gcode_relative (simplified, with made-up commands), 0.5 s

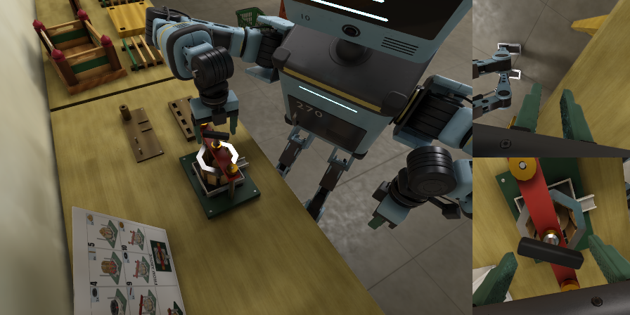R 408 -198 1040, 0 0 -100, -86 52 0, 88. L 341 257 982, 0 0 -100, 99 -11 0, 24. Base. Camera 774 129 1566, -50 -35 -79, -60 80 3

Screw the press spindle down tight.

T1 G91 G1 X-0.1 Y0.2 Z0.3 A0.1 B0.1 C48.1 S32.6
